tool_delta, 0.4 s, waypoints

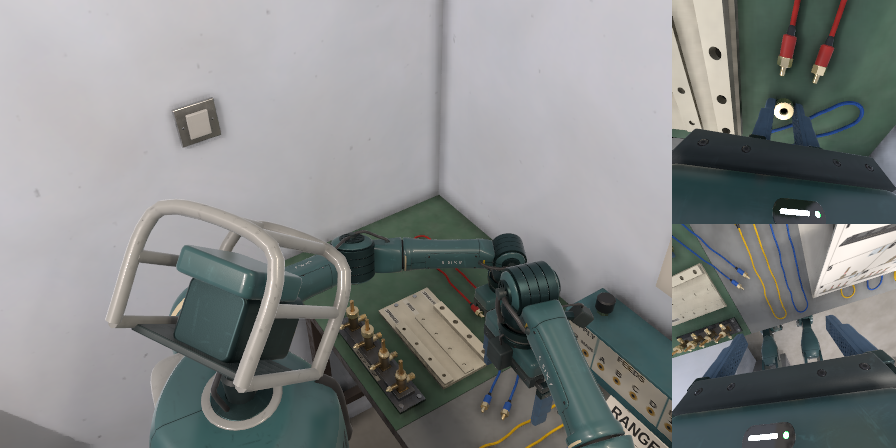R 200 829 594, 0 100 0, 39 0 -92, 110. L 262 1080 927, 0 100 0, 91 0 42, 25. Base. Camera 1096, -5 64 77, 100 8 0

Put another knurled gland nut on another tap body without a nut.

L505436448500500453489
